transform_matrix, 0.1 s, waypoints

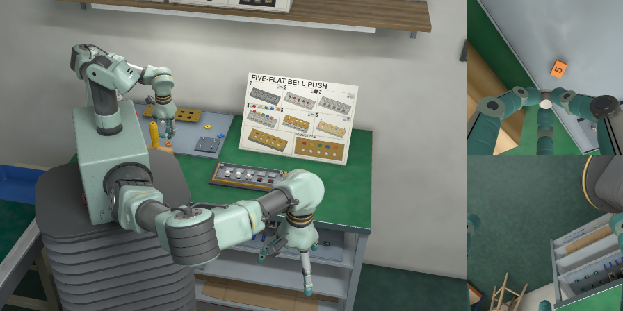R 383 -437 276, 0 0 -100, 0 100 0, 142, tips 0 -82 147, 71 41 147, -71 41 147. L 246 482 80, 0 0 -100, 49 87 0, 14, tips 0 16 146, 12 -7 147, -13 -7 147. Base. Camera -16 -1226 1254, 24 76 -60, 95 -30 0
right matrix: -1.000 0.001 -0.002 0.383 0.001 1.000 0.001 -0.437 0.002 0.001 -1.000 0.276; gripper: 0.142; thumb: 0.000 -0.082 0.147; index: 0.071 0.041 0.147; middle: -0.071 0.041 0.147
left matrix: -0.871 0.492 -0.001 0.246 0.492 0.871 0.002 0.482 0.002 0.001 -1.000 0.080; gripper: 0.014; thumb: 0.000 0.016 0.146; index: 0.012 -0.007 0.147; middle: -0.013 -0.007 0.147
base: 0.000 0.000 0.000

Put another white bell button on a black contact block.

right matrix: -1.000 0.001 0.000 0.383 0.001 1.000 0.001 -0.438 0.000 0.001 -1.000 0.276
left matrix: -0.868 0.497 0.006 0.319 0.497 0.868 0.002 0.424 -0.004 0.005 -1.000 0.079; gripper: 0.000; thumb: 0.000 0.014 0.146; index: 0.008 -0.004 0.145; middle: -0.008 -0.005 0.145
base: 0.000 0.000 -0.001
